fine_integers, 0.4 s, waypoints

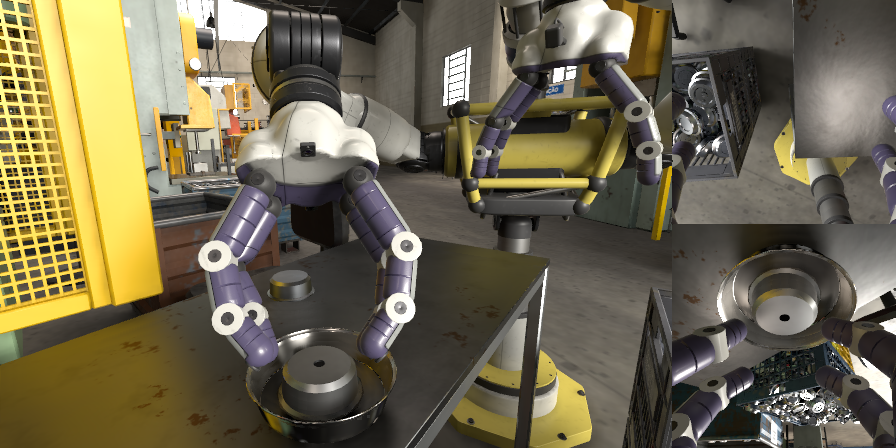R 1046 -400 86, 49 17 -86, -33 94 0, 77, tips 29 -51 234, 29 52 235, -29 49 234, -29 -49 234. L 668 -98 215, 0 0 -100, -49 -87 0, 202, tips 29 117 235, 29 -117 235, -29 -117 235, -29 117 235. Camera 1321 -304 257, -94 -25 -22, -25 97 -3
104624,-39968,8629,-4348,25661,1225,7715,2946,-5083,23440,2948,5192,23481,-2948,4859,23443,-2948,-4856,23417,66812,-9814,21496,30409,-7877,-1,20170,2948,11683,23455,2948,-11665,23461,-2948,-11664,23461,-2948,11682,23453

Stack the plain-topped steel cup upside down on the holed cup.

98755,-42874,13682,-4117,25758,1118,7395,2946,-4928,23443,2948,4971,23478,-2948,4914,23452,-2948,-4919,23425,66792,-9807,21510,30411,-7877,11,20170,2948,11683,23455,2948,-11665,23461,-2948,-11664,23461,-2948,11682,23453
